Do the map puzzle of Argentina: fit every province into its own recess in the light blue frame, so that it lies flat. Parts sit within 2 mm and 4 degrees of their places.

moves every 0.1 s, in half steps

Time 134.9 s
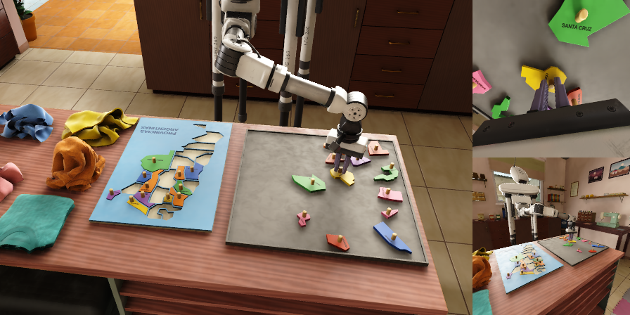C540 R584706481499600500411499546010e501625510

hold
hold
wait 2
R497478500500498500500
R489456499500494500500
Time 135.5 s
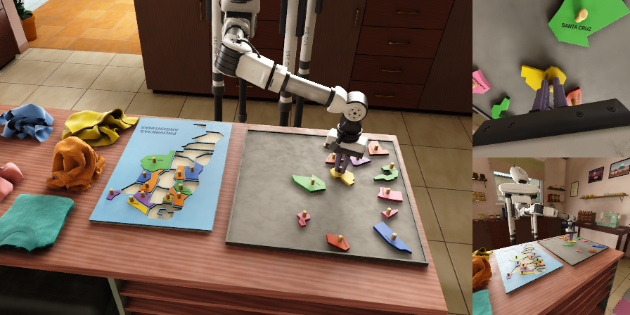C540 R584705481499600500411499546009e501625510

R467448498500484500500
R442460496500472500500
R414474493502456499500
R393490493503444500500
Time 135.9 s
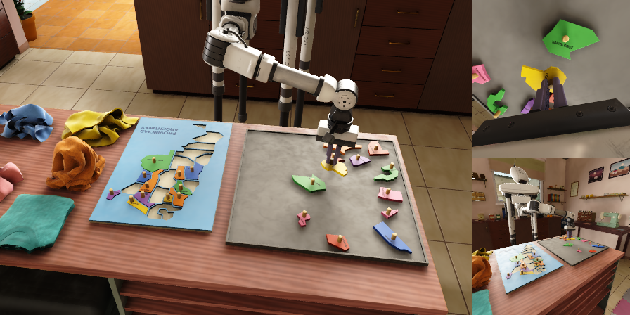C540 R573697480500600500404500528009e490620512

R379498491501436502500
R374500492500434500500
R371500492500434500500
R373500494500434500500
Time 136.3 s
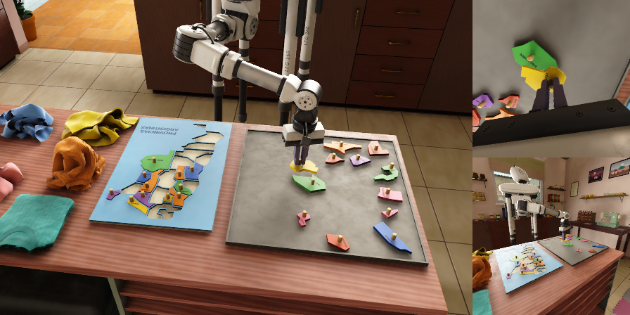C540 R547696478500600500402500482009e469619520

R374500492501434502500
R374500492501434502500
R373500491500432500500
R373500491500432500500
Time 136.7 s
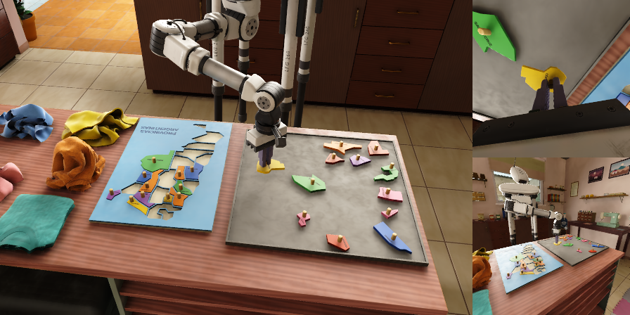C540 R521696477500600501420500440009e451620531

R373500491500434500500
R376500491500434500500
R374500492500432500500
R373500491498432501500
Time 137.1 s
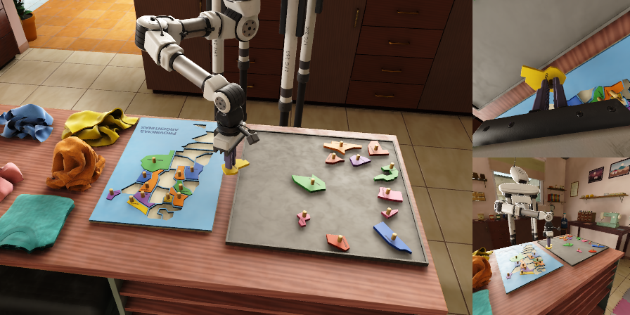C540 R495696476500600501457501410009e438622544

R373500491498434501500
R376500491500434500500
R379500491501436502500
R387502492501438502500
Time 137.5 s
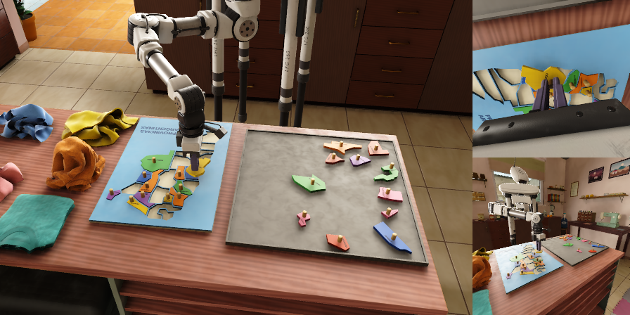C540 R473696474501600501496501400009e431624554

R403506492500448500500
R421512495500458500500
R442526496500470500500
R462536498500478500500
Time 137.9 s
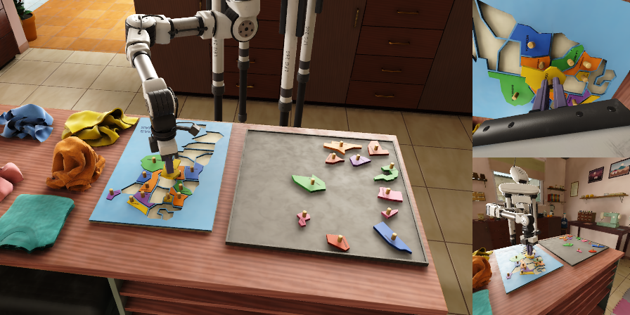C540 R454698473500600501530501405009e428627559

R482534497
R494524499498496501500
R500512500
hold
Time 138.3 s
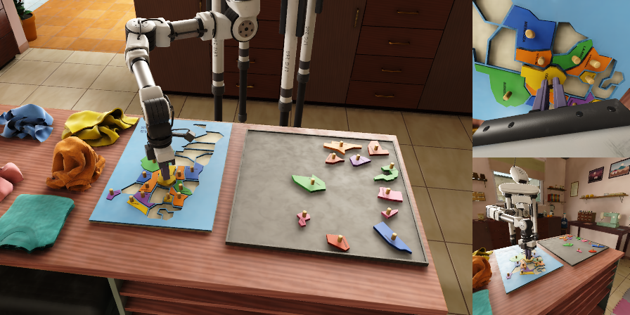C540 R450704473500600501537500407009e428630559

hold
R500504500
R500506500
R500510500
R500510500
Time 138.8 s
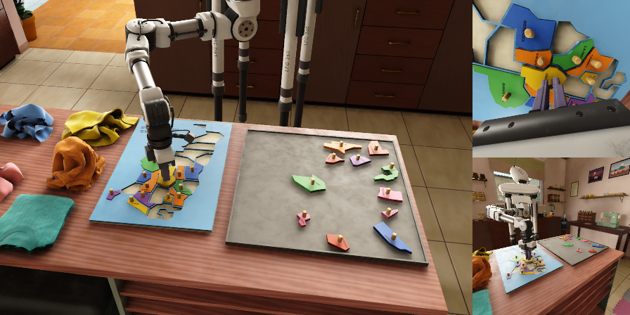C540 R450706473500600500536500407009e428631559

hold
hold
hold
R500504500
R500506500500500500519
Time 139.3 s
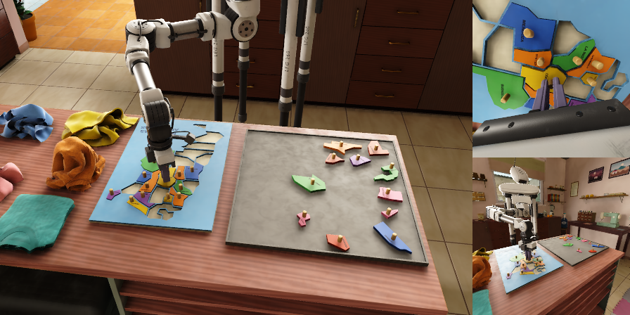C540 R450707473500600500536500407009e428631559

R500506500
hold
hold
hold
hold
